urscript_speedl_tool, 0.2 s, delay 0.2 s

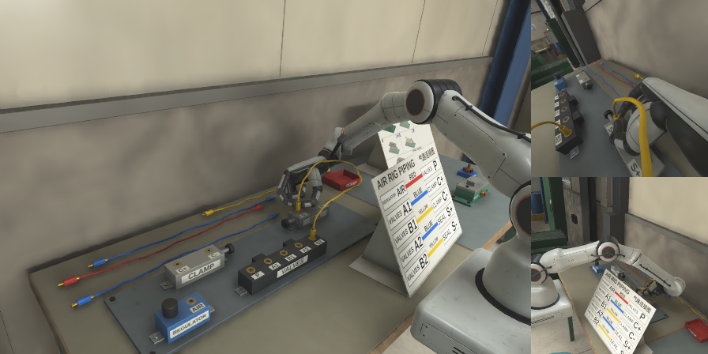R 130 564 1014, -8 68 -73, -99 4 14, 0, tips 26 51 155, 26 80 156, 8 57 91, -13 58 82, -30 58 74. Base. Camera 627, 2 42 91, 100 -5 0

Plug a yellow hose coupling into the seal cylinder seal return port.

speedl(in_tool([0.025, -0.002, 0.009, -0.11, -0.02, -0.11]), a=5)
rq_move(251)
set_thumb([0.000, -0.007, 0.001])
set_index([-0.005, 0.010, 0.000])
set_middle([0.000, 0.000, 0.000])
set_ring([0.000, 0.000, 0.000])
set_little([0.000, 0.000, 0.000])
set_base([0.000, 0.000, 0.00])
